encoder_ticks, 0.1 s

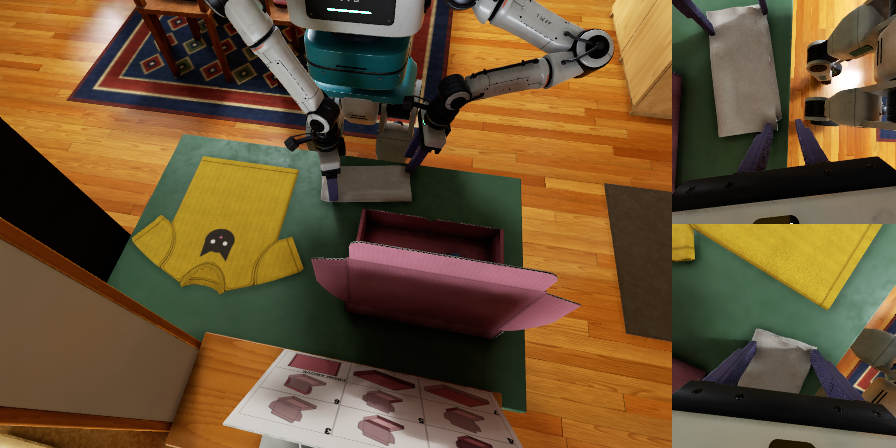R joints 118 -9 -143 103 -57 34 147, 363 -16 16, -3 -1 -100, -93 -37 3, 100. L joints 34 72 -65 143 61 -70 -11, 259 191 20, 5 -27 -96, -98 -19 0, 43. Torso joints 327. Base. Camera 968 180 903, -46 -15 -87, -22 97 -5
3388,1950,419,3225,1396,2433,3724,100,2437,2871,1311,3674,2741,1256,1920,43,327,0,0,2048

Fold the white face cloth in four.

3388,1952,423,3225,1401,2442,3717,100,2442,2870,1314,3675,2750,1249,1923,43,327,0,0,2048
